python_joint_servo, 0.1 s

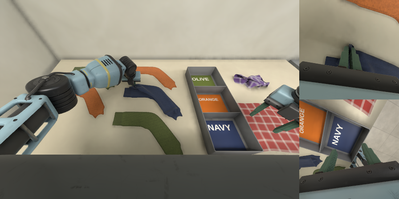R joints 3 91 25 132 95 -94 97, 328 -399 1000, -1 0 -100, -82 -58 0, 65. L joints 97 11 -94 51 67 -61 48, 686 110 817, 35 0 -94, 1 -100 0, 5. Torso joints 444. Base. Head 0 54. Camera 165 0 1347, 59 0 -81, 0 -100 0
right.servo_j([0.058, 1.585, 0.428, 2.305, 1.653, -1.636, 1.697])
right.gripper.move(0.065)
left.servo_j([1.697, 0.186, -1.635, 0.886, 1.170, -1.070, 0.833])
left.gripper.move(0.005)
torso.move(0.444)
base.move(0.000, 0.000, 0.000)
head.move(0.001, 0.940)

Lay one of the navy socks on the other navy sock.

right.servo_j([0.057, 1.589, 0.428, 2.304, 1.655, -1.632, 1.697])
left.servo_j([1.693, 0.181, -1.635, 0.874, 1.171, -1.068, 0.826])
left.gripper.move(0.007)
